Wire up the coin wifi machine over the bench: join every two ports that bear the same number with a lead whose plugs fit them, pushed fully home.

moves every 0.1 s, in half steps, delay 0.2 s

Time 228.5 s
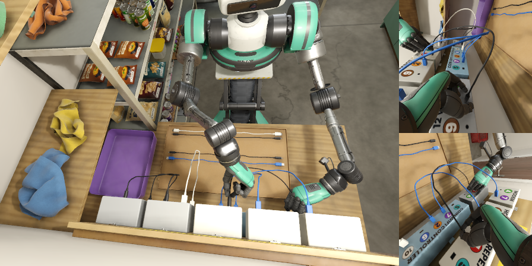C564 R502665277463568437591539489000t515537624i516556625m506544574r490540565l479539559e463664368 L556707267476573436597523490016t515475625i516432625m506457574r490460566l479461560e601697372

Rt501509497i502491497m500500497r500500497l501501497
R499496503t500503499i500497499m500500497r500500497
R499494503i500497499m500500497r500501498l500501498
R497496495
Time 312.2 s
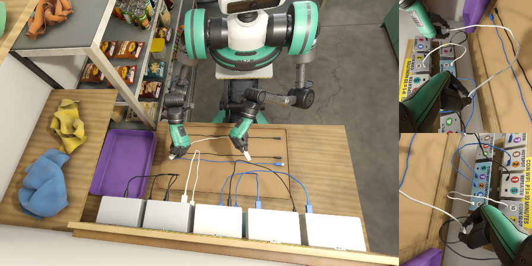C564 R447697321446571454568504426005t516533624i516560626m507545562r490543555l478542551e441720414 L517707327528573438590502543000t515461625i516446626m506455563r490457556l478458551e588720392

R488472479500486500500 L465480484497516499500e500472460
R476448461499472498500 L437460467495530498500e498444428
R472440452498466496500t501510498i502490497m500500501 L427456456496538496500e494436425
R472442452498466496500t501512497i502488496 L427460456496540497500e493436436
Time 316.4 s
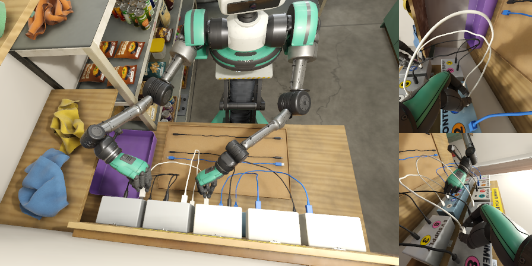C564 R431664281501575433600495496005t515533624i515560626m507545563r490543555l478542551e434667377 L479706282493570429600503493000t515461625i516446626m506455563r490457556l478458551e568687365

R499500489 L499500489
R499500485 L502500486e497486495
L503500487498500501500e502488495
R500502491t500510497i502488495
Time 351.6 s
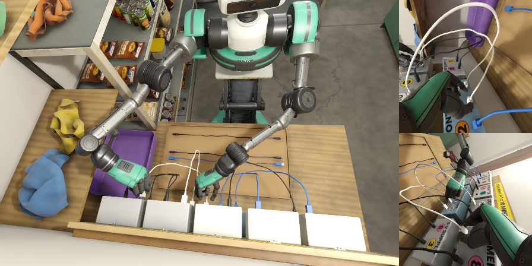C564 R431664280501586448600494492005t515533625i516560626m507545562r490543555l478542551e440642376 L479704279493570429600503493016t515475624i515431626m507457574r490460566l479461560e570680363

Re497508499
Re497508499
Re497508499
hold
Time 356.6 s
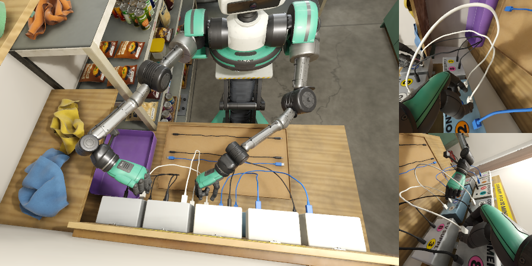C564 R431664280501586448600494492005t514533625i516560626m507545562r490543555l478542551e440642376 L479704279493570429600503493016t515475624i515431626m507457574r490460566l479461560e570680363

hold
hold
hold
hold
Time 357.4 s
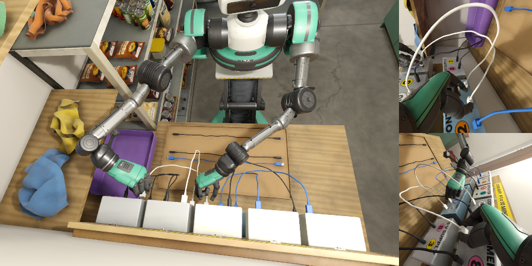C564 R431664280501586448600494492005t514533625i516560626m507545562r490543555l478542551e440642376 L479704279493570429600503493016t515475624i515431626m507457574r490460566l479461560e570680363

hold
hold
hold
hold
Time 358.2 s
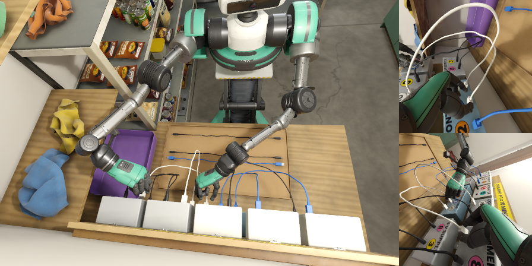C564 R431664280501586448600494492005t515533625i516560626m507545562r490543555l478542551e440642376 L479704279493570429600503493016t515475624i515431626m507457574r490460566l479461560e570680363

R498504501
R496508500
hold
hold
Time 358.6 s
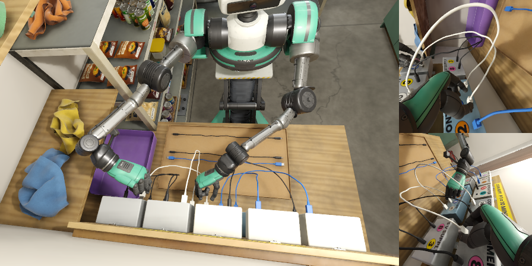C564 R431665280501586448600494492005t515533625i516560626m507545562r490543555l478542551e439642376 L479704279493570429600503493016t515475624i515431626m507457574r490460566l479461560e570680363

hold
hold
hold
hold
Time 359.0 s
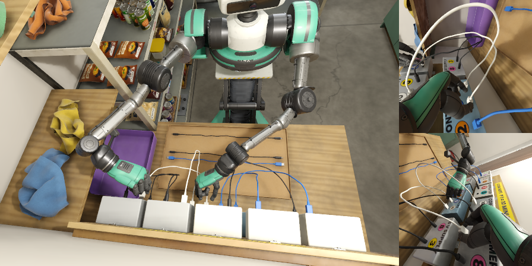C564 R431666280501586448600494492005t515533625i516560626m507545562r490543555l478542551e439643376 L479704279493570429600503493016t515475624i515431626m507457574r490460566l479461560e570680363

hold
hold
hold
hold
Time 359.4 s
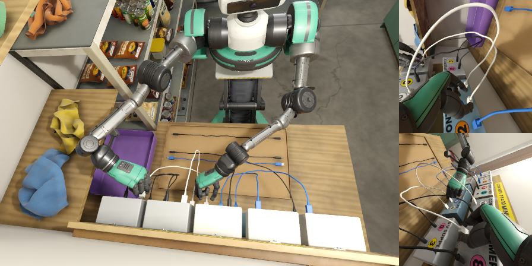C564 R431665280501586448600494492005t515533625i516560626m507545562r490543555l478542551e439643376 L479704279493570429600503493016t515475624i515431626m507457574r490460566l479461560e570680363

hold
hold
hold
hold
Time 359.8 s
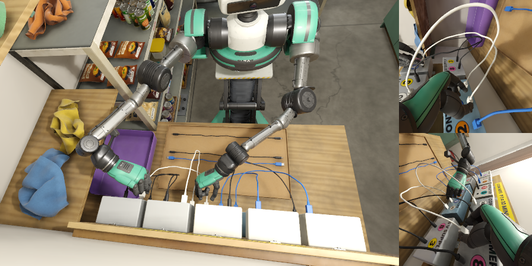C564 R431665280501586448600494492005t515533625i516560626m507545562r490543555l478542551e439643376 L479704279493570429600503493016t515475624i515431626m507457574r490460566l479461560e570680363

hold
hold
hold
hold
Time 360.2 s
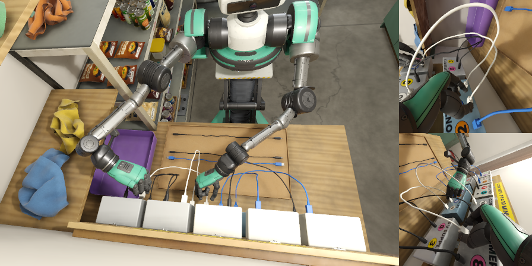C564 R431666280501586448600494492005t515533625i516560626m507545562r490543555l478542551e439643376 L479704279493570429600503493016t515475624i515431626m507457574r490460566l479461560e570680363

hold
hold
hold
hold
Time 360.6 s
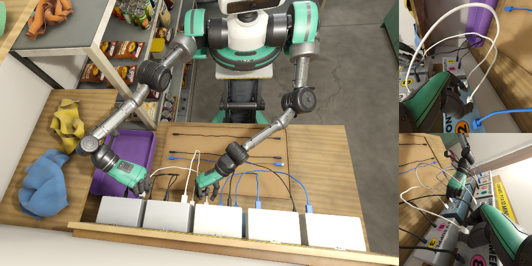C564 R431666280501586448600494492005t515533625i516560626m507545562r490543555l478542551e439643376 L479704279493570429600503493016t515475624i515431626m507457574r490460566l479461560e570680363

hold
hold
hold
hold
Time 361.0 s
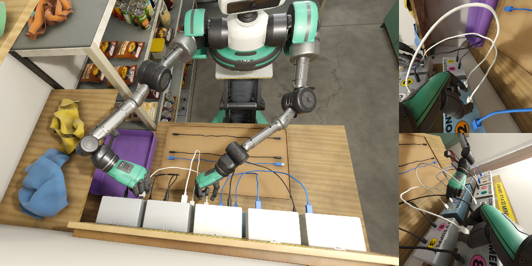C564 R431666280501586448600494492005t515533625i516560626m507545562r490543555l478542551e439643376 L479704279493570429600503493016t515475624i515431626m507457574r490460566l479461560e570680363

hold
hold
hold
Rt500510497
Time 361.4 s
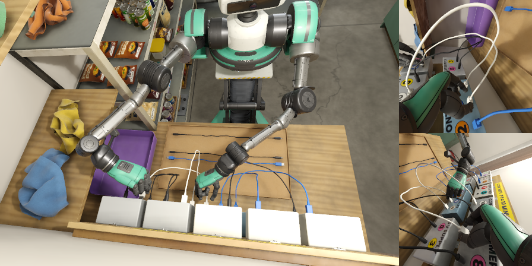C564 R431666280501586448600494492005t515533625i516560626m507545562r490543555l478542551e439643376 L479704279493570429600503493016t515475624i515431626m507457574r490460566l479461560e570680363

hold
hold
hold
hold
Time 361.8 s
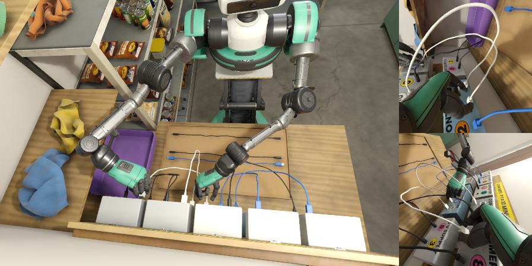C564 R431666280501586448600494492005t515533625i516560626m507545562r490543555l478542551e439643376 L479704279493570429600503493016t515475624i515431626m507457574r490460566l479461560e570680363

hold
hold
hold
hold
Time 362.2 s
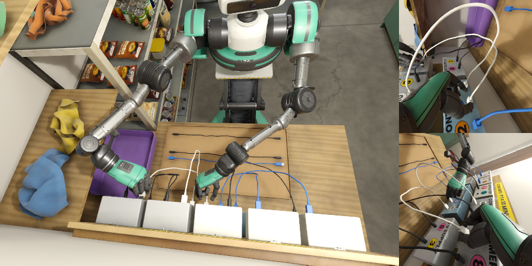C564 R431666280501586448600494492005t515533625i516560626m507545562r490543555l478542551e439643376 L479704279493570429600503493016t515475624i515431626m507457574r490460566l479461560e570680363

hold
hold
hold
hold
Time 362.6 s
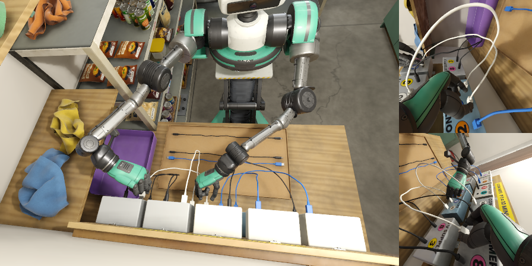C564 R431666280501586448600494492005t515533625i516560626m507545562r490543555l478542551e439643376 L479704279493570429600503493016t515475624i515431626m507457574r490460566l479461560e570680363

hold
hold
hold
hold
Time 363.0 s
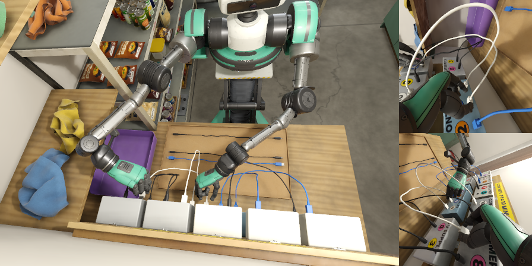C564 R431666280501586448600494492005t515533625i516560626m507545562r490543555l478542551e439643376 L479704279493570429600503493016t515475624i515431626m507457574r490460566l479461560e570680363

hold
hold
hold
hold
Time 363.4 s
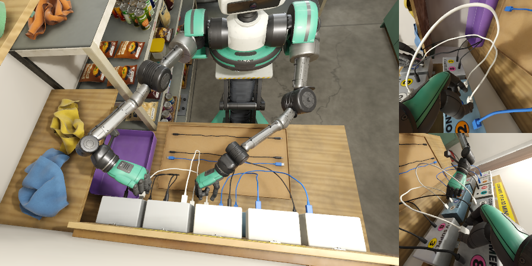C564 R431666280501586448600494492005t515533625i516560626m507545562r490543555l478542551e439643376 L479704279493570429600503493016t515475624i515431626m507457574r490460566l479461560e570680363

hold
hold
hold
hold
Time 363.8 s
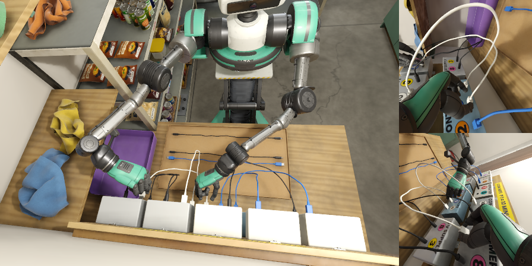C564 R431666280501586448600494492005t515533625i516560626m507545562r490543555l478542551e439643376 L479704279493570429600503493016t515475624i515431626m507457574r490460566l479461560e570680363

hold
hold
hold
hold
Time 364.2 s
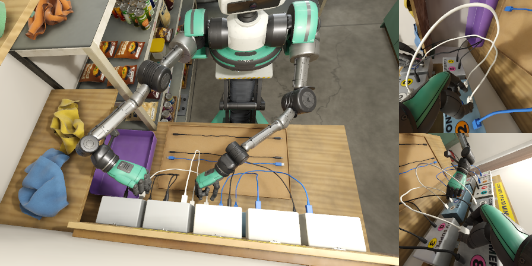C564 R431666280501586448600494492005t515533625i516560626m507545562r490543555l478542551e439643376 L479704279493570429600503493016t515475624i515431626m507457574r490460566l479461560e570680363

hold
hold
hold
hold
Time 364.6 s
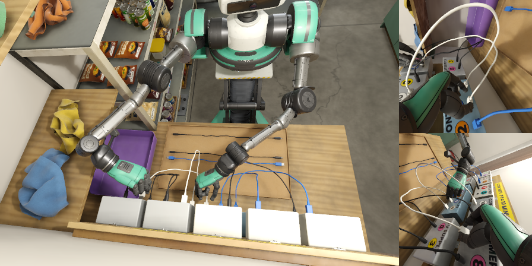C564 R431666280501586448600494492005t515533625i516560626m507545562r490543555l478542551e439643376 L479704279493570429600503493016t515475624i515431626m507457574r490460566l479461560e570680363

hold
hold
hold
hold
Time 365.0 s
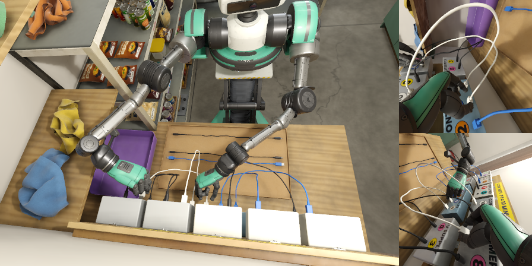C564 R431666280501586448600494492005t515533625i516560626m507545562r490543555l478542551e439643376 L479704279493570429600503493016t515475624i515431626m507457574r490460566l479461560e570680363

hold
hold
hold
Rt502510497
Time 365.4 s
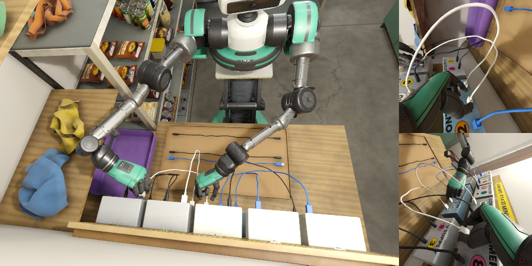C564 R431666280501586448600494492005t515533625i516560626m507545562r490543555l478542551e439643376 L479704279493570429600503493016t515475624i515431626m507457574r490460566l479461560e570680363

hold
R500500500t502511497i502489496
R499506498t502512497i502488496
R499514498e495516498
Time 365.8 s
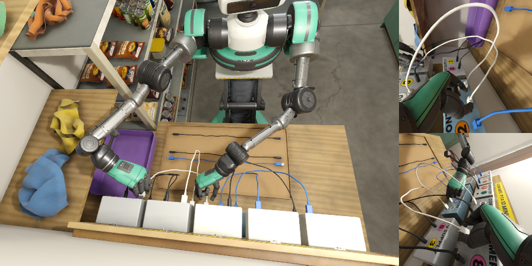C564 R431666280501586448600494492005t515533624i516560626m507545562r490543555l478542551e439643376 L479704279493570429600503493016t515475624i515431626m507457574r490460566l479461560e570680363

R499514498500500500500t501513496i502488496e496522497
Re495518498
hold
hold
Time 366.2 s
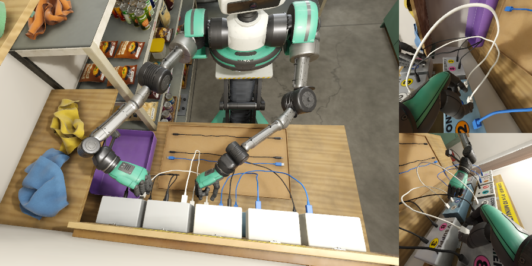C564 R431668279501586448600495492005t516533625i516559626m507545562r490543555l478542551e439645376 L479704279493570429600503493016t515475624i515431626m507457574r490460566l479461560e570680363

hold
hold
hold
hold
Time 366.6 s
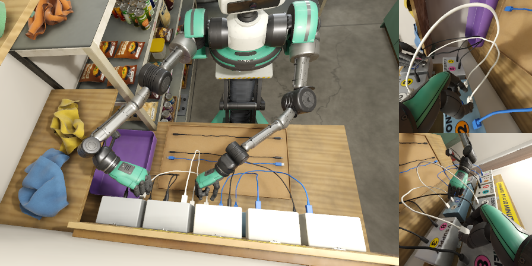C564 R431668279501585448600494492005t515533625i516560626m507545562r490543555l478542551e439646375 L479704279493570429600503493016t515475624i515431626m507457574r490460566l479461560e570680363

hold
hold
hold
hold
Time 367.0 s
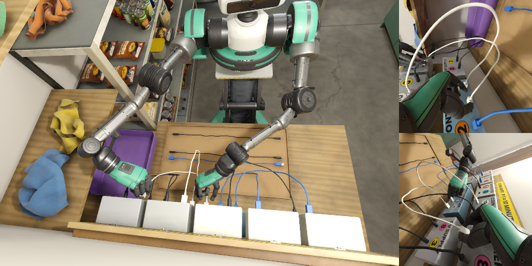C564 R431668279501585448600494492005t515533625i516560626m507545562r490543555l478542551e439646375 L479704279493570429600503493016t515475624i515431626m507457574r490460566l479461560e570680363

hold
hold
hold
hold
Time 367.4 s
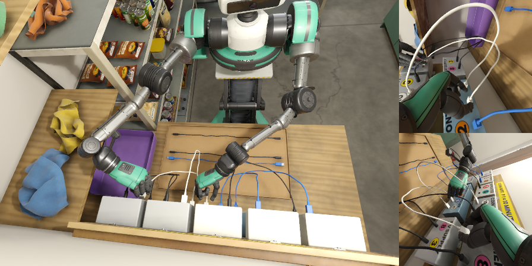C564 R431668279501585448600494492005t515533625i516560626m507545562r490543555l478542551e439646375 L479704279493570429600503493016t515475624i515431626m507457574r490460566l479461560e570680363

hold
hold
hold
hold
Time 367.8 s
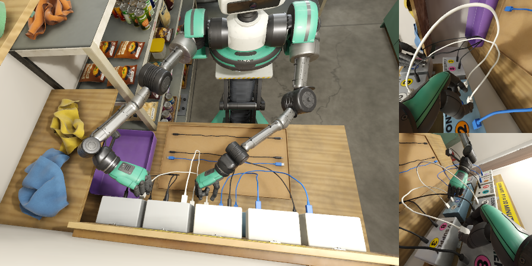C564 R431668279501585448600494492005t515533625i516560626m507545562r490543555l478542551e439646375 L479704279493570429600503493016t515475624i515431626m507457574r490460566l479461560e570680363

hold
hold
hold
hold
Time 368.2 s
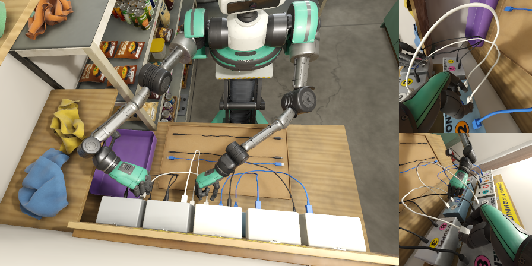C564 R431668279501585448600494492005t515533625i516560626m507545562r490543555l478542551e439646375 L479704279493570429600503493016t515475624i515431626m507457574r490460566l479461560e570680363

hold
hold
hold
hold
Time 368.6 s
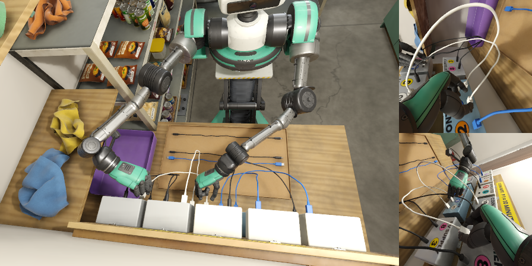C564 R431668279501585448600494492005t515533625i516560626m507545562r490543555l478542551e439646375 L479704279493570429600503493016t515475624i515431626m507457574r490460566l479461560e570680363

hold
hold
hold
hold
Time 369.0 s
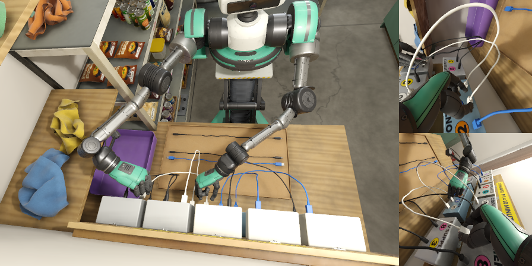C564 R431668279501585448600494492005t515533625i516560626m507545562r490543555l478542551e439646375 L479704279493570429600503493016t515475624i515431626m507457574r490460566l479461560e570680363

hold
hold
hold
hold
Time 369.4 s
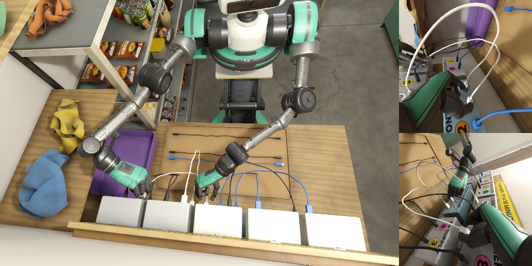C564 R431668279501585448600494492005t515533625i516560626m507545562r490543555l478542551e439646375 L479704279493570429600503493016t515475624i515431626m507457574r490460566l479461560e570680363

hold
hold
hold
hold
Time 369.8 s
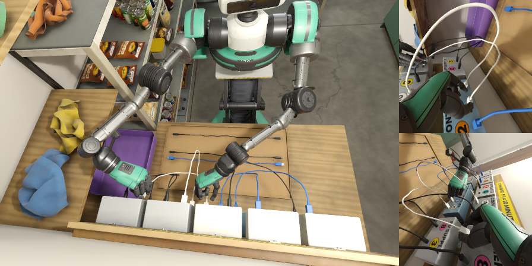C564 R431668279501585448600494492005t515533625i516560626m507545562r490543555l478542551e439646375 L479704279493570429600503493016t515475624i515431626m507457574r490460566l479461560e570680363

hold
hold
hold
hold
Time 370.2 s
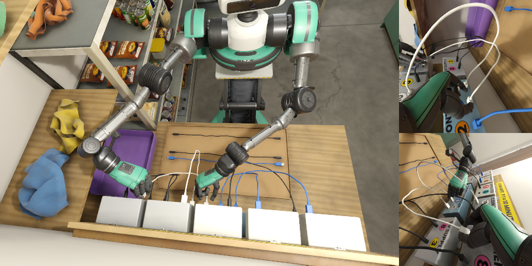C564 R431668279501585448600494492005t515533625i516560626m507545562r490543555l478542551e439646375 L479704279493570429600503493016t515475624i515431626m507457574r490460566l479461560e570680363

hold
hold
hold
hold
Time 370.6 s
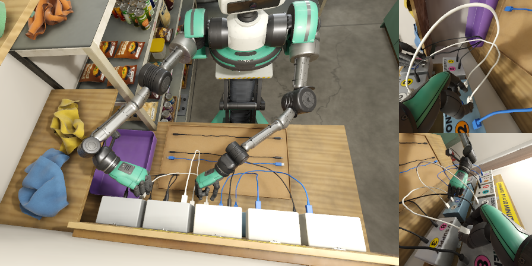C564 R431668279501585448600494492005t515533625i516560626m507545562r490543555l478542551e439646375 L479704279493570429600503493016t515475624i515431626m507457574r490460566l479461560e570680363

hold
hold
hold
hold
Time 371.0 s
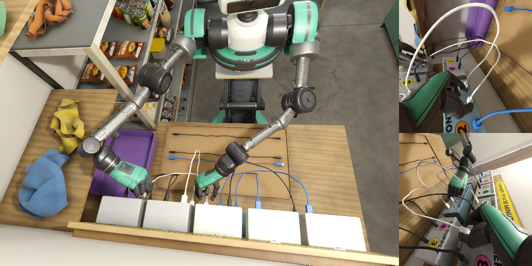C564 R431668279501585448600494492005t515533625i516560626m507545562r490543555l478542551e439646375 L479704279493570429600503493016t515475624i515431626m507457574r490460566l479461560e570680363

hold
hold
hold
hold
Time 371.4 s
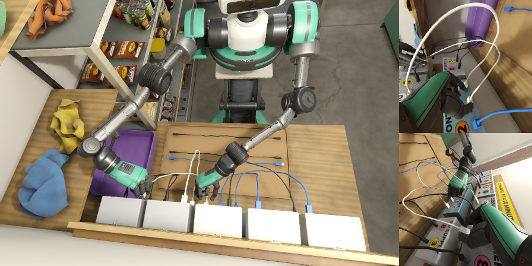C564 R431668279501585448600494492005t515533625i516560626m507545562r490543555l478542551e439646375 L479704279493570429600503493016t515475624i515431626m507457574r490460566l479461560e570680363

R501502502494500501500
R505506506488500504500t500511497i502489496
R507514510487500504500t500513496i502487495
R512518510482500504500t500515495i502485494e494596510
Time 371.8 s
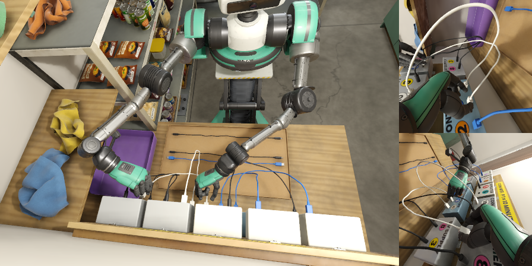C564 R431668279500585447600494492005t515533625i516560626m507545562r490543555l478542551e438650375 L479704279493570429600503493016t515475624i515431626m507457574r490460566l479461560e570680363

R515526508479500506500t501514495i502486495
R518530505477502507500t502511497i502489497
R516528501479500506500i502490497
R511522499484500504500t502510497
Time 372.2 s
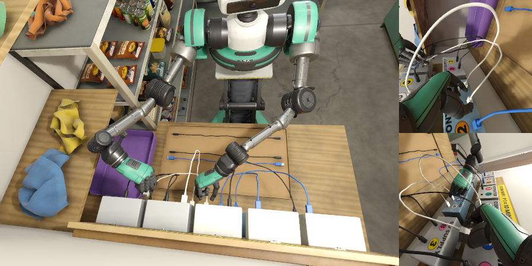C564 R433672281497577436600498492005t514533624i516559625m507545562r490543555l478542551e436672378 L479704279493570429600503493016t515475624i515431626m507457574r490460566l479461560e570680363

R505516497490500503500i501490497
R501508497
hold
hold
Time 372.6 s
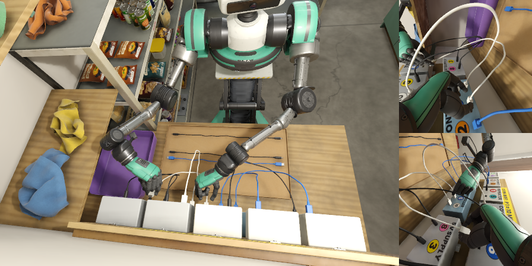C564 R435676280494569428600500491005t515532624i516560626m507545562r490543555l478542551e436684381 L479704279493570429600503493016t515475624i515431626m507457574r490460566l479461560e570680363

hold
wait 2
R500496504
R499496507
hold
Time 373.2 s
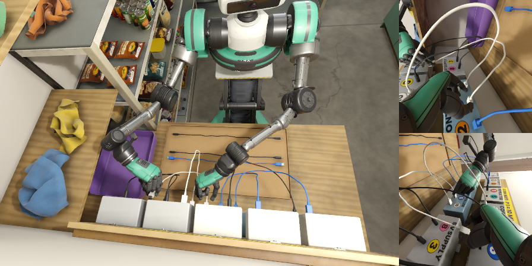C564 R435677280494568427600500492005t515533624i516560626m507545562r490543555l478542551e436684381 L479704279493570429600503493016t515475624i515431626m507457574r490460566l479461560e570680363

hold
hold
R502498499
hold
hold
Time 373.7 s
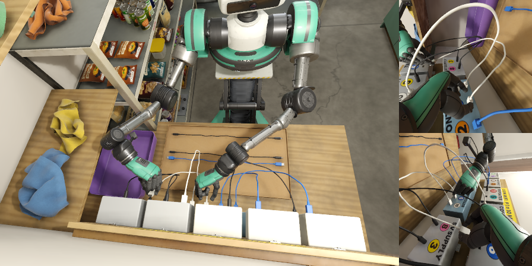C564 R435676281494568427600500492005t515533624i516560626m507545562r490543555l478542551e436684381 L479704279493570429600503493016t515475624i515431626m507457574r490460566l479461560e570680363

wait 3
R498500492
R498500483
R498498479
R499498480
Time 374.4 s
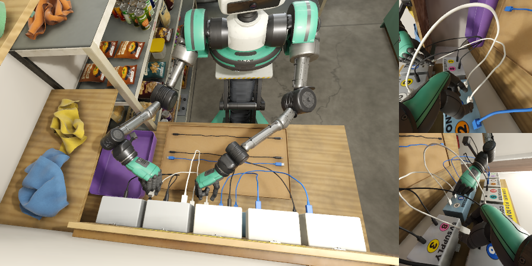C564 R435676280494568427600500492005t515533624i516560626m507545562r490543555l478542551e436683381 L479704279493570429600503493016t515475624i515431626m507457574r490460566l479461560e570680363

R499496485
R500496491
R501494497
R501492502t499510497i502488496
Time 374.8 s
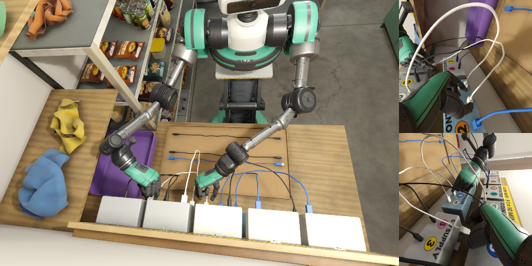C564 R434676276494569427600500492005t516533624i516560626m507545562r490543555l478542551e437679379 L479704279493570429600503493016t515475624i515431626m507457574r490460566l479461560e570680363

R501492506t499509498i502489497
R500492509
R501492511
R501490511t500510497
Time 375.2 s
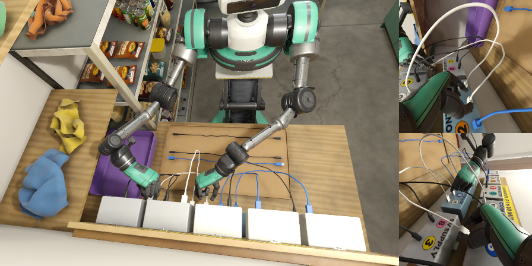C564 R434675276494568427600500492005t516533624i516560626m507545562r490543555l478542551e437678379 L479704279493570429600503493016t515475624i515431626m507457574r490460566l479461560e570680363

R500488509
R501488506
R501488506
R501486506
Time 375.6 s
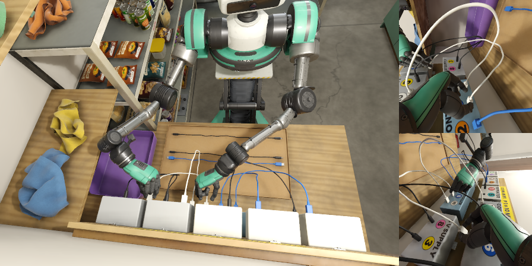C564 R434673278494568427600500492005t515532625i516559626m507545562r490543555l478542551e436679379 L479704279493570429600503493016t515475624i515431626m507457574r490460566l479461560e570680363

R501486506
R502488504
R501492502
R500494500
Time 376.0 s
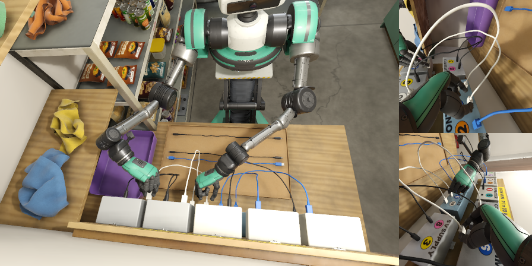C564 R435671279494568427600500492005t515532625i516559626m507545562r490543555l478542551e436679379 L479704279493570429600503493016t515475624i515431626m507457574r490460566l479461560e570680363

hold
hold
hold
hold
